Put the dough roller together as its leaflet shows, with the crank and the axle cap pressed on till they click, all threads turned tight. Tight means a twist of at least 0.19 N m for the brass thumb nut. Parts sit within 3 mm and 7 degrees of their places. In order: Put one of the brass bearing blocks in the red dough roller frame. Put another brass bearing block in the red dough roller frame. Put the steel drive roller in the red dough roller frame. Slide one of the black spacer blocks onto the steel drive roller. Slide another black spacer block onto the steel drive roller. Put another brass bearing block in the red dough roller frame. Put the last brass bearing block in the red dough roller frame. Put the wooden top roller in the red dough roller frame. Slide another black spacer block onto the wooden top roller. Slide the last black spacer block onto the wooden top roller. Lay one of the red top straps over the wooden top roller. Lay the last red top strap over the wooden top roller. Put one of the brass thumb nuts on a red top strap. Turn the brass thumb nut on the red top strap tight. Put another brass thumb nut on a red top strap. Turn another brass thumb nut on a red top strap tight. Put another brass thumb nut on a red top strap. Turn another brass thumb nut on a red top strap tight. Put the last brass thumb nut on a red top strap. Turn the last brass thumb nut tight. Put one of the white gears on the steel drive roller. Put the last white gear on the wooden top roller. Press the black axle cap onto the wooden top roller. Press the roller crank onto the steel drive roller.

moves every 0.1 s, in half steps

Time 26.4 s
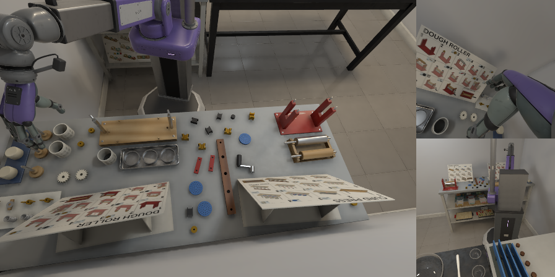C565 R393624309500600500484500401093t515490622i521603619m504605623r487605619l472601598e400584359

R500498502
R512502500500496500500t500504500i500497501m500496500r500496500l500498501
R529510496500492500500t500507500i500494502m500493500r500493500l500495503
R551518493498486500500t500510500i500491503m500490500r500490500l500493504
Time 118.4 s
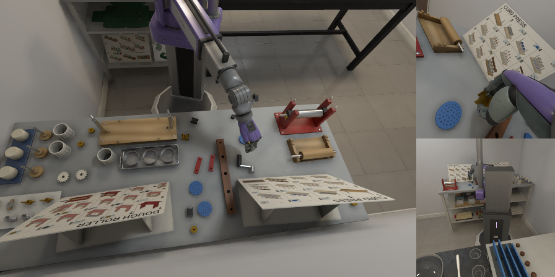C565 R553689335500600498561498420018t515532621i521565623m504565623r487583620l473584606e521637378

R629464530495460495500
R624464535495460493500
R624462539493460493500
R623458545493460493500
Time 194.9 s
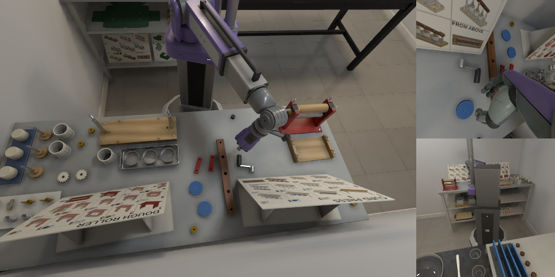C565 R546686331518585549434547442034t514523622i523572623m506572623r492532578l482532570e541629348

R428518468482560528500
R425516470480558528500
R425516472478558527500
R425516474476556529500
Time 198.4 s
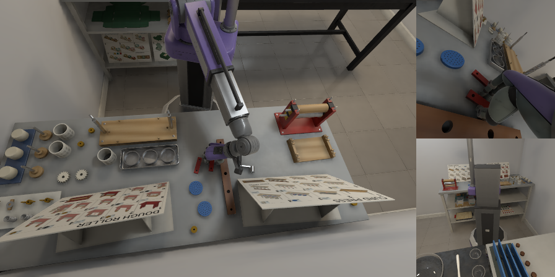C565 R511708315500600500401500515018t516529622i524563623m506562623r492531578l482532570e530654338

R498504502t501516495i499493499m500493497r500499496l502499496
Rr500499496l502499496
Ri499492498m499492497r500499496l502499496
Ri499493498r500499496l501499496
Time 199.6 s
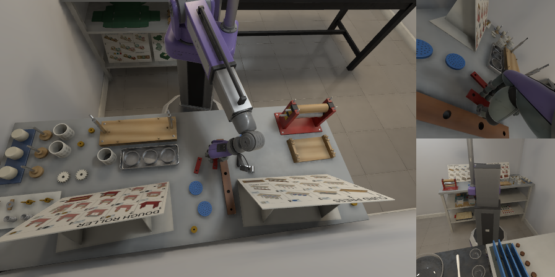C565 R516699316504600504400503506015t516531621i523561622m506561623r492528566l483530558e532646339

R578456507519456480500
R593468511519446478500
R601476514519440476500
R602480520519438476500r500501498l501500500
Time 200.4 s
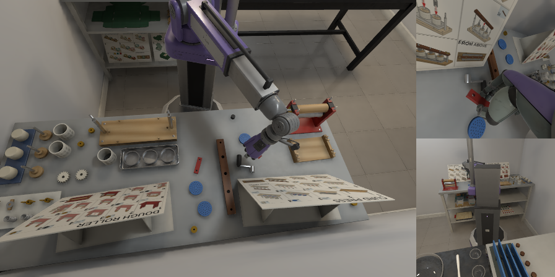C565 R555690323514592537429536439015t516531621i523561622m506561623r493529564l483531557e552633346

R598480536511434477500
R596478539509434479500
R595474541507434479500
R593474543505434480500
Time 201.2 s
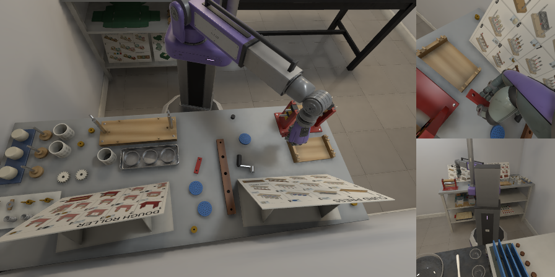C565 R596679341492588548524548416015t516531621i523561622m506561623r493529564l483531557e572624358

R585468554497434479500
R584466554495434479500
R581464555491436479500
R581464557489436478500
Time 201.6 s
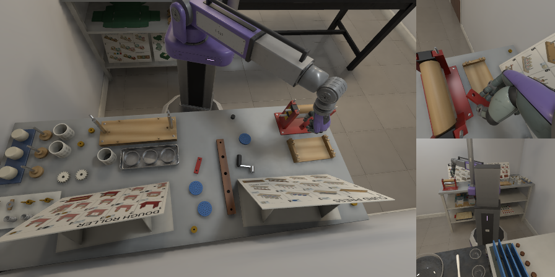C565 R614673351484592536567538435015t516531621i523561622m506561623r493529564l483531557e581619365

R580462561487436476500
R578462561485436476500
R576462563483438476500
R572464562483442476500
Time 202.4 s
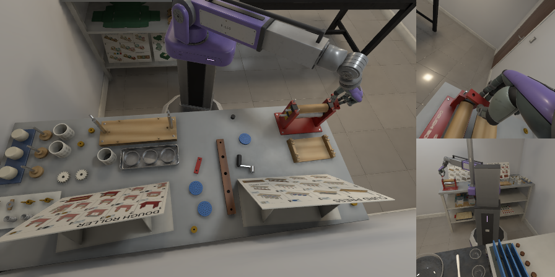C565 R644661373496600503600504500015t516531621i523561622m506561623r493529564l483531557e597612381

R525506526491480489500
R512510514497488494500
R503506506499494496500
hold
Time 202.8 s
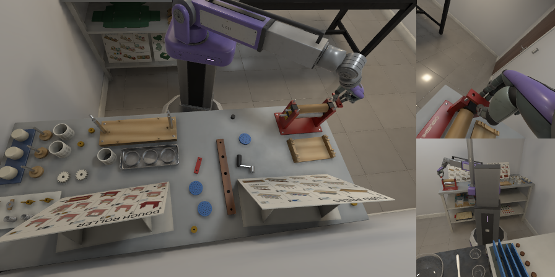C565 R646663375500600500600500508015t516531621i523561622m506561623r493529564l483531557e598615384

hold
hold
R496502501502496498500t500514495
R494506503503492494500
R494508503
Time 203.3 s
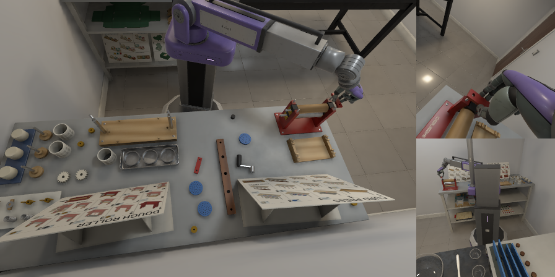C565 R646664376501600501599499511015t515531621i523561622m506561623r493529564l483531557e597616383

R496508501
R498508500
R498506500
R498504500
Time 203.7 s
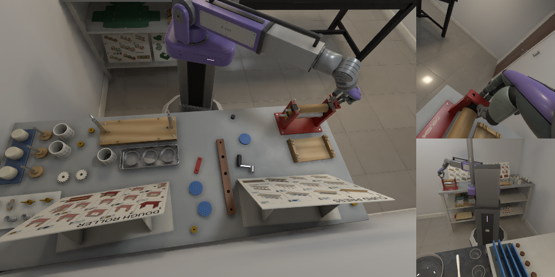C565 R646666376502600501599498512015t515531621i523561622m506562623r493529564l483531557e597618383

R498504500
hold
R498500502
hold
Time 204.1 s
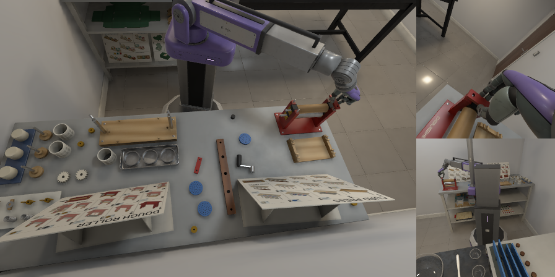C565 R646667376502600501599498512015t515531621i523561622m506562623r493529564l483531557e597618383

hold
hold
R498502500
R498508500
R498512500
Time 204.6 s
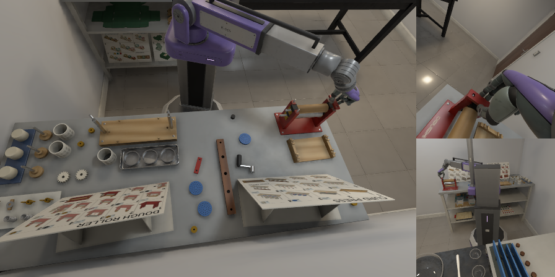C565 R646667376502600501599498512015t515531621i523561622m506562623r493529564l483531557e597619383

R498514502
R498512502
R498508500
hold
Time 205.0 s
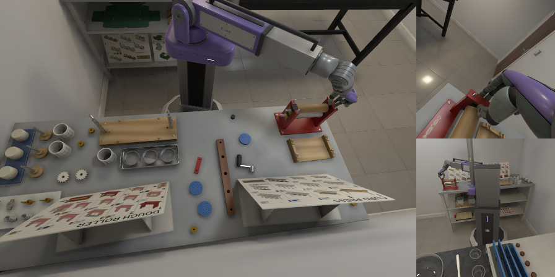C565 R646670376502600501599498512015t515531621i523561622m506562623r493529564l483531557e597622383

hold
hold
Rt500507498i499496499m500496499
R500500502t500501500i500501500m500500499r500500501
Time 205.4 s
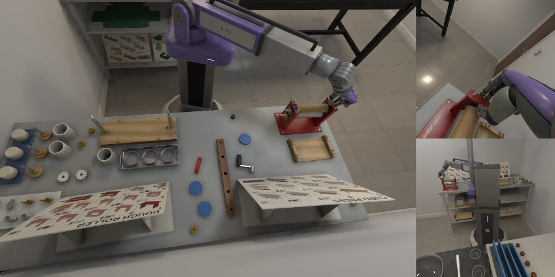C565 R646671376502600501599498512015t515531621i523561622m506562623r493529564l483531557e597622383

Rt500499500m500501500r500500501
R498498500r500500499
R496496499t500499500i500501500m500501500r500500499
Rm500501500
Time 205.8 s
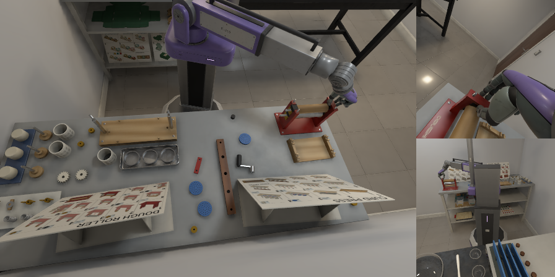C565 R646671376502600501599498512019t515529622i523563623m506563623r493529565l483531557e597622383

Rt500495500i500505500m500505500r499500500l500500501
R498494500t500495500i500506500m500507500r499500504l500499505
R498484500i500506500r499501509l499500508
R498476500l500500506
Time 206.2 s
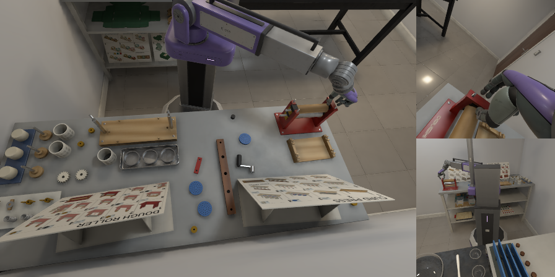C565 R646670376502600501599498512029t515525622i523568623m506569623r492529568l483530560e597621383

R498466502r500501505l500502508
R498464502r500501503
R498474502r500501503l500502505
Rr499501502
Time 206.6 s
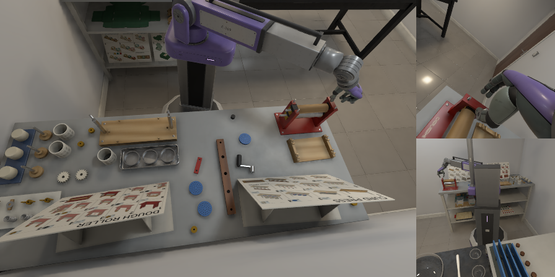C565 R646663376502600501599498512032t515524622i523570623m506571623r492530576l482532568e597616383

hold
Rl500500502
R498498500
R494488497502502502500t500499500i500502500m500501500l500500501
R491472491504506503500
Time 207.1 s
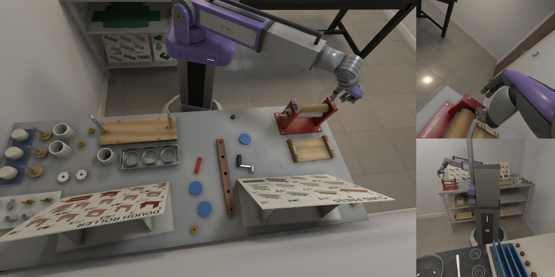C565 R646662376502600501599498511032t515524622i523571623m506571623r491531578l482532570e597615383

R479466479507514507500
R461474462510526514500
R444490450516538518500
R431508440519548523500
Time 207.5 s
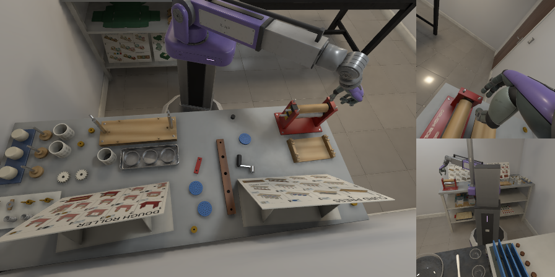C565 R638658369494599509600506494034t515523622i523572623m506572623r491531578l481532570e593610378

R422522433519556525500
R417530430519560525500
R414536432517562524500
R412538434517564524500
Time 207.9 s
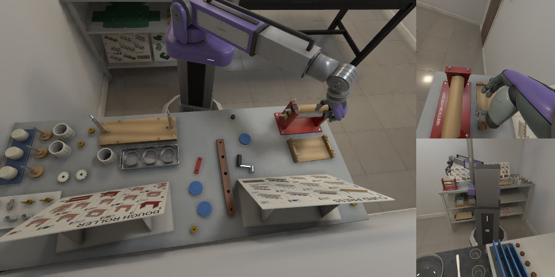C565 R621664356486595528586526456034t515523622i523572623m506572623r491531578l481532570e584612368

R410538435515566524500
R409536439511566522500
R407536441509566521500
R407534445509566521500
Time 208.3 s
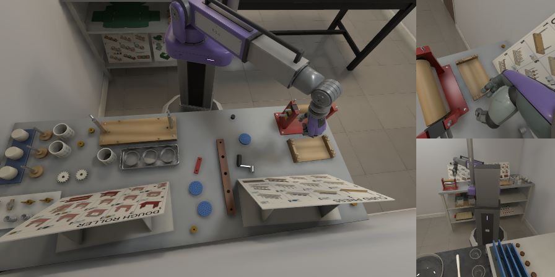C565 R605671345489590543557541429034t515523622i523572623m506572623r491531578l481532570e573617359

R405532445507566521500
R402532448505566521500
R400532450503568521500
R399530454501568522500
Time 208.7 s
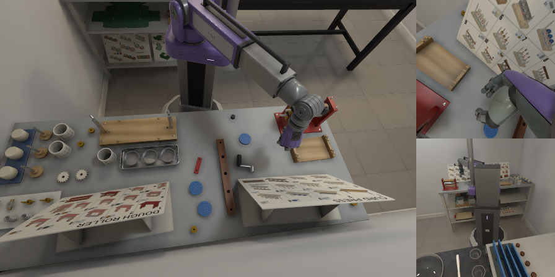C565 R586677335499586551512551415034t515523622i523572623m506572623r491531578l481532570e562622352

R399526458499566522500
R396526460497566522500
R392524461495568522500
R392522465493566521500
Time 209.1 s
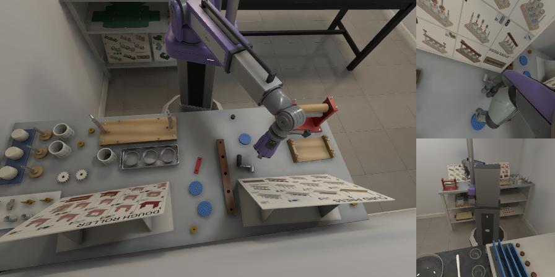C565 R562684325513587547458548423034t515523622i523572623m506572623r491531578l481532570e551627346

R391520469491564521500
R389520473491566523500
R386518474489566525500
R386516478487566524500
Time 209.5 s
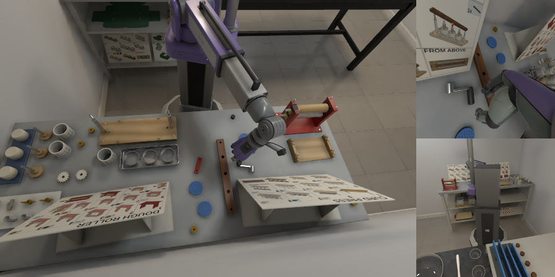C565 R540688318519592534421535450034t515523622i523572623m506572623r491531578l481532570e539631341

R385514484485564524500
R385514488482564526500
R388512493482560526500
R394512496482556526500
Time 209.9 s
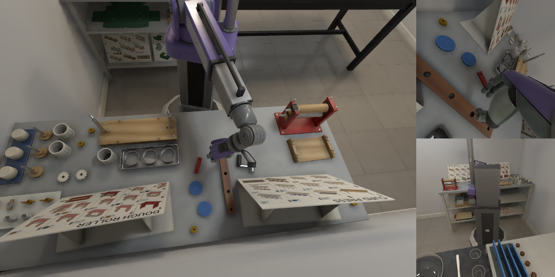C565 R516692315514598515402516489034t515523622i523572623m506572623r491531578l481532570e527636338

R407514499485550524500
R423516502487542520500
R441520504490530517500
R459524505492520511500
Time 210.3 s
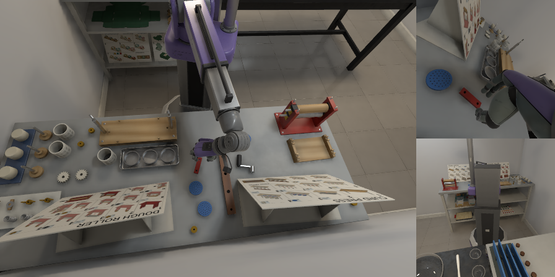C565 R500695314504600504401504516034t515523622i523572623m506572623r491531578l481532570e519642336

R475520503495512507500
hold
hold
hold
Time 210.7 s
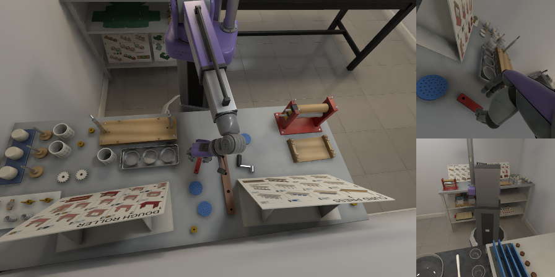C565 R496698314500600501403500524034t515523622i523572623m506572623r491531578l481532570e518645336

hold
R497512495t500502500i500501500m500498500
R495528489498498500500i500498500
R495540489t500502500
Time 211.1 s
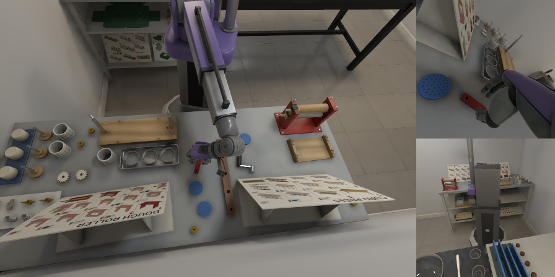C565 R496702313500600500403500523031t515525622i523572623m506570623r491531578l481532570e517647335

R497540495
R498534500t500503499i500501500m500498499
R500524502t501510498i500498500m500495499r500499497l501500498
R500512502t500500501i500499500m501500500r501500500l501500501
